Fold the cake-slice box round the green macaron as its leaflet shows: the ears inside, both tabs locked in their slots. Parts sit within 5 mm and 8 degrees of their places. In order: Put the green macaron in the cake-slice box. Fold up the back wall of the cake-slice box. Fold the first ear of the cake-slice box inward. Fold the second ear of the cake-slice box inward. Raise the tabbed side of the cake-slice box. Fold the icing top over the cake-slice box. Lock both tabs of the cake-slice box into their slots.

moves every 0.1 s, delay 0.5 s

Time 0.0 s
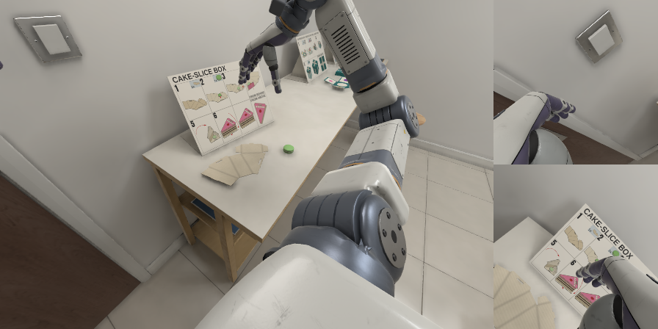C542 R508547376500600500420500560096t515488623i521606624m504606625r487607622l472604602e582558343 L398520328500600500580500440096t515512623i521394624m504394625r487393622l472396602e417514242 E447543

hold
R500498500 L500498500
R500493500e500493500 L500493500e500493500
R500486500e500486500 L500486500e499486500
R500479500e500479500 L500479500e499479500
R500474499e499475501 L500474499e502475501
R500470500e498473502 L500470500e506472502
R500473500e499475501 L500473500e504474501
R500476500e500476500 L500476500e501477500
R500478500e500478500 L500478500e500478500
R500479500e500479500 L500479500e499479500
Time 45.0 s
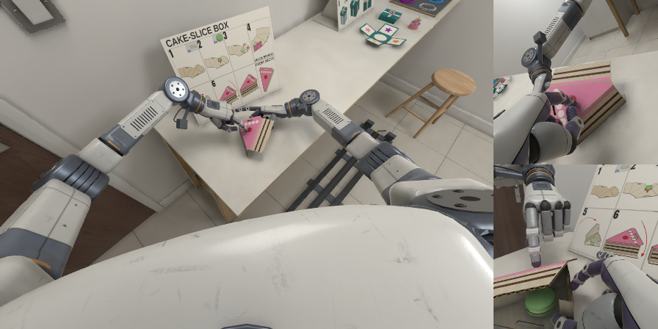C562 R509647362446571455419469550076t528525623i524579626m504653602r490540566l479539559e589607302 L483636353519598502402519491000t533422595i529389621m505460564r490463559l478463555e406594285 E486562

R500511498501502499500 L501501502499500504500i500504502
R500511498501504499500 L502500502499500507500
R501511498501505499500 L503499502499500510500
R501511498501505500500 L504499502499500512500
L504499502499500512500i500503501
R500511499 L503499502499500510500
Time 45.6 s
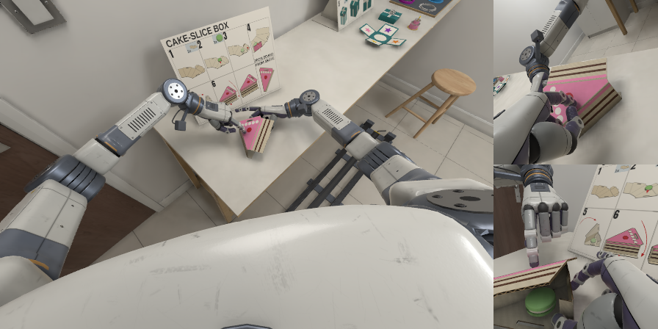C562 R509647362446571455419469550076t528525623i524579626m504653602r490540566l479539559e589607302 L482637352518598502402518491000t533422595i529389621m505460564r490463559l478463555e405594284 E486562

L501501502499500507500
L500502502
hold
hold
L502500502499500506500
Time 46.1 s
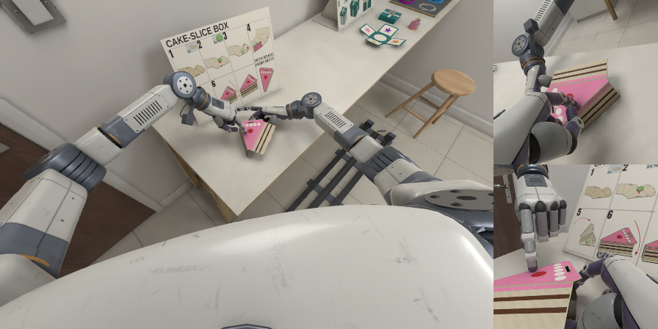C562 R509647363442571459422469555075t528525623i524578626m504653602r490540566l479539559e591608300 L482635352503600501400503490000t533422595i529390622m505460564r490463559l478463555e407589289 E486562

L503498502499500511500
L505496502499501515500
R499511498501500499500 L504497502498501515500i500503500
L503499502
L501502502499500506500
R499511499 Li500503501
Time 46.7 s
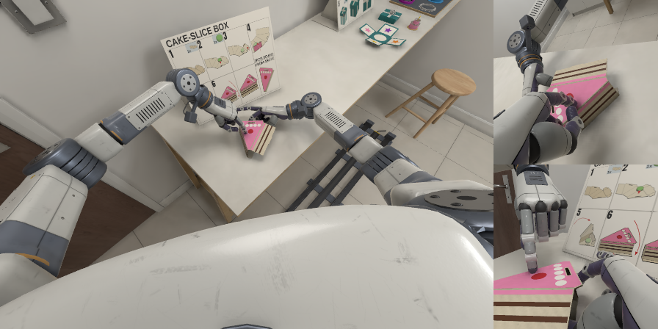C562 R509647363442571459422469555075t528525623i524578626m504653602r490540566l479539559e591608300 L483634352497600500401497490000t533422595i529390621m505460564r490463559l478463555e408587291 E486562

L499504501i500504501
hold
R499509499499501498500
R497506498497503498500 Li500504502
R495503499495504497500 L499505501
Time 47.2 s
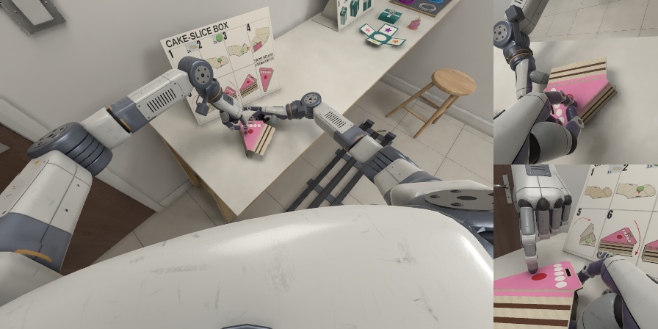C562 R509647362442571459422469555075t528525623i524578626m504653602r490540566l479539559e591608300 L483632353481598498402481491000t533422595i529391621m505460564r490463559l478463555e413581296 E486562

R494501499494503496500 Li499503502
R495500500494501495500 L499506501i499502501
R499501501495497494500t494496501 Li499500501
R503501502498494492500t497498500i500499500 Li499500500
R507501502501491490500t498500500i500498500 Li499500500
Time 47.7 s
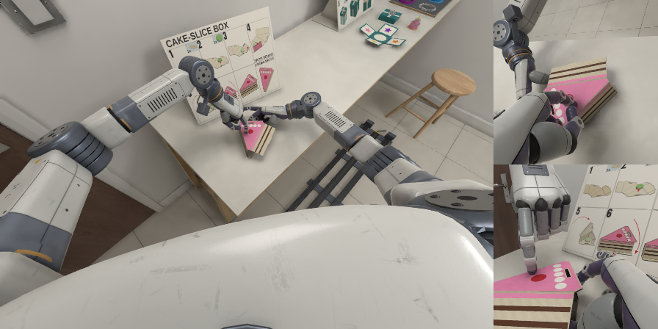C562 R509647362443570458423471557076t526524623i524577626m504653602r490540566l479539559e591607300 L484632353480598499402480491000t533422595i529392621m505460564r490463559l478463555e413581296 E486562

R509500503503489488500t499502500i500496500e498484516 Li499500500
R508499503505488488500t500503500e497483517
R506498503506488489500t497498500i500498500 Li499500500
R505498503506488489500
R504496503506489488500t498497500
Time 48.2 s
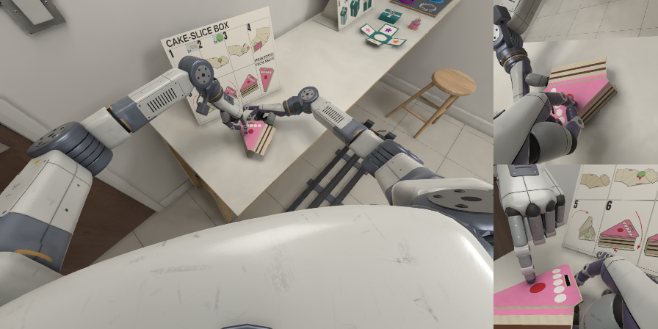C562 R508645362450571451420483558082t518518625i524578626m504653602r490540566l479539559e591604303 L484631352481598498402481491000t533422595i529391622m505460564r490463559l478463555e414581296 E486562

R503495502505491490500
R502496502503495494500 Li498500500
hold
hold
R500501500
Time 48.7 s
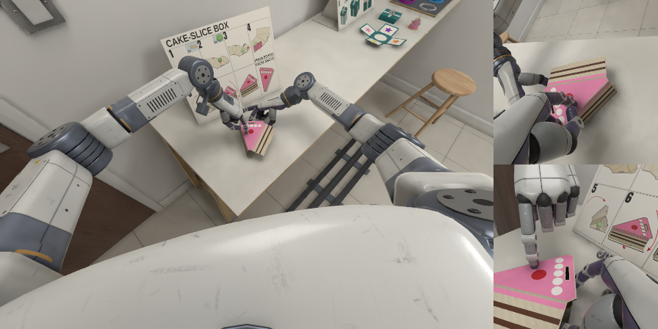C562 R512645363474582450409496541083t516518625i523578626m504653602r490540566l479539559e589597311 L484632352481598498402481491000t533422595i529391621m505460564r490463559l478463555e414581295 E486562

hold
hold
R500501501 L500501501500500500500
hold
hold
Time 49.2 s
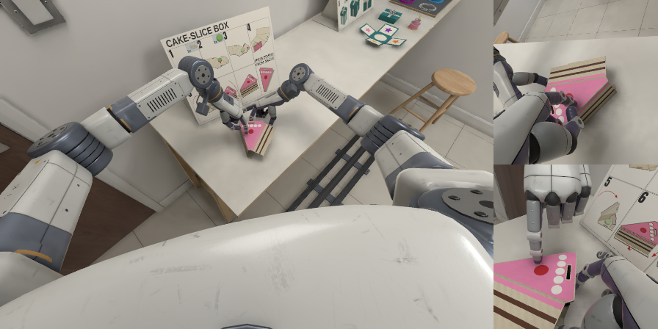C562 R513644364486587452406503533084t515517625i523578626m504653602r490540566l479539559e588594314 L484632352481598498402481492000t533422595i529390621m505460564r490463559l478463555e414581296 E486562

Li499500501
hold
R500500500500500499500
R501498500501498497500 L501502500500499502500i499498500
R502496499503497493500 L500503500500499503500
R503493499504497488500 Li500499499
R503491499505498483500i501500500 L500503501
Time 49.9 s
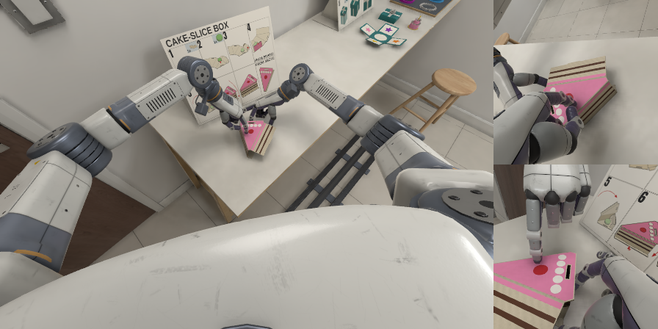C562 R513644364485587452406503533083t515517625i523577626m504653602r490540566l479539559e588594313 L484632352482598498402482492000t533422595i528390621m505460564r490463559l478463555e413581295 E486562

R503489499503499480500 Li499503500
R502491499501500479500 Li499500499
R500492500501501480500 Li499502500
R499492500501501480500 Li499504501
R499491500500504481500 Li499503501
